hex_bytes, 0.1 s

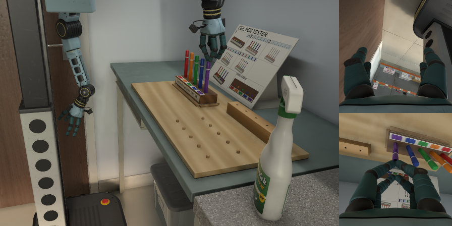R 166 218 1033, 15 99 9, -53 0 85, 0, tips 18 -6 132, 19 7 132, -19 6 132, -19 -8 132. L -499 680 1343, -51 86 -8, 55 25 -79, 112, tips 19 66 131, 19 -66 131, -19 -66 131, -19 66 131. Base. Camera 1323, 2 40 92, 100 -5 0

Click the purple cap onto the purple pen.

80A80382F800800800FF580080E8018007E68028007F37F78008157F7800800800800800800000800800800800800800800800800800800800800800800
